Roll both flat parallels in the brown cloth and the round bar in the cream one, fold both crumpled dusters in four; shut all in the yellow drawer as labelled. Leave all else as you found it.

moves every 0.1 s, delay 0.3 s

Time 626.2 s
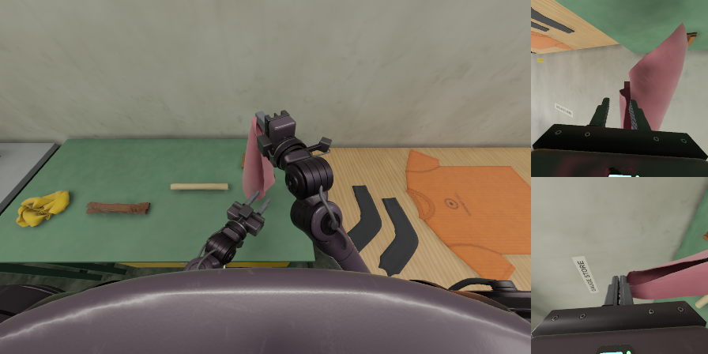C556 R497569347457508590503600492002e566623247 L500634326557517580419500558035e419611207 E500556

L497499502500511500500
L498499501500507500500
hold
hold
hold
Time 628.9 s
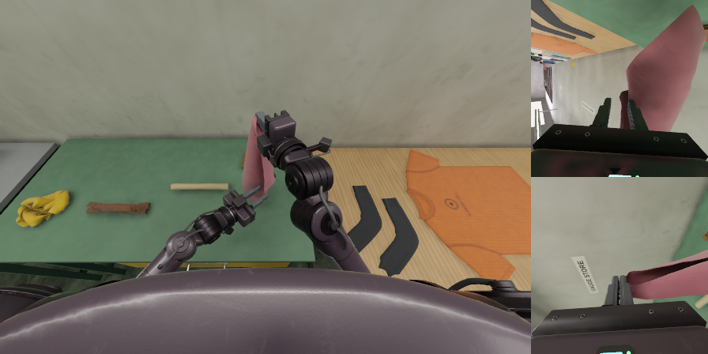C556 R497569347457508590503600492002e566623247 L501635330572517567432500573028e412612220 E500556

hold
hold
hold
hold
hold
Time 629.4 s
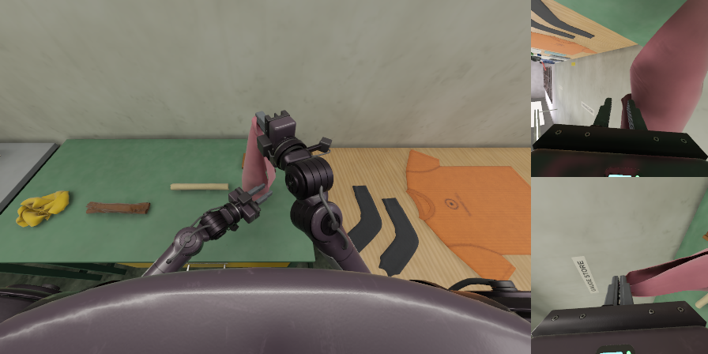C556 R497569347457508590503600492002e566623247 L504635332572517567432500573028e414614222 E500556

hold
hold
hold
hold
hold
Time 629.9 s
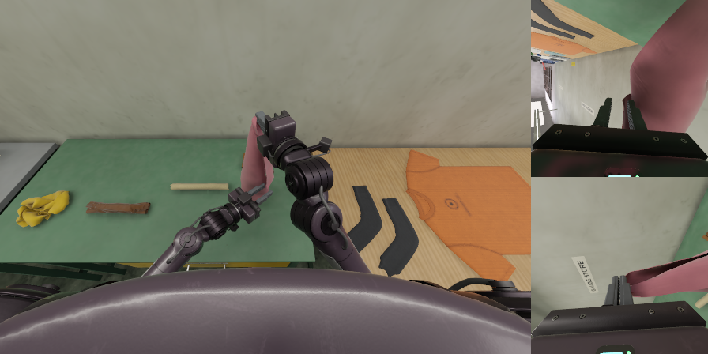C556 R497569347457508590503600492002e566623247 L504635332572517567432500573028e414614222 E500556

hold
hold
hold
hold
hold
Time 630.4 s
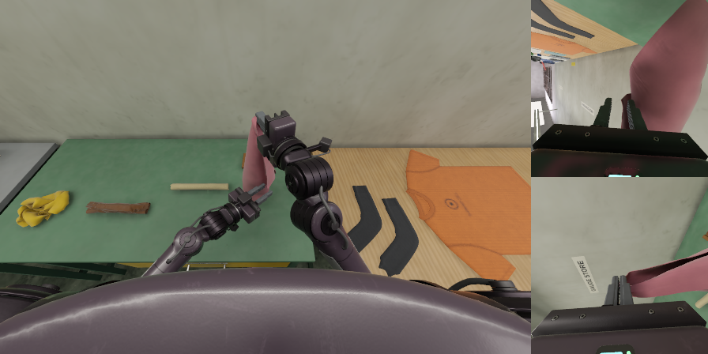C556 R497569347457508590503600492002e566623247 L504635332572517567432500573028e414614222 E500556

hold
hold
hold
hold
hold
